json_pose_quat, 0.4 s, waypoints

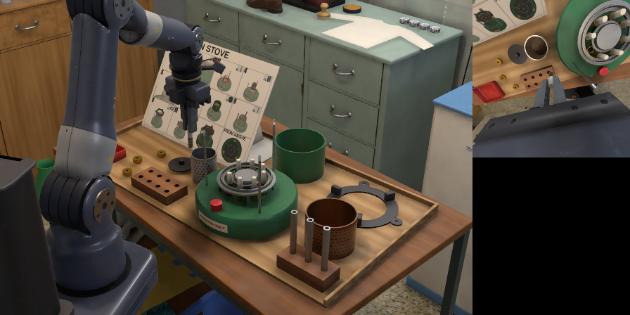R 491 -46 202, 0 1 -100, -44 -90 -1, 10. Base. Camera -803 -616 946, 81 28 -51, 32 -95 -2
{"arm": {"position": [0.491, -0.046, 0.202], "rotation": [0.003, -0.974, 0.228, -0.002], "gripper": 0.010}, "base": [0.000, 0.000, 0.000]}

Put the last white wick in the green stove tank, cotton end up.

{"arm": {"position": [0.466, -0.136, 0.215], "rotation": [0.002, -0.959, 0.283, -0.002], "gripper": 0.000}}
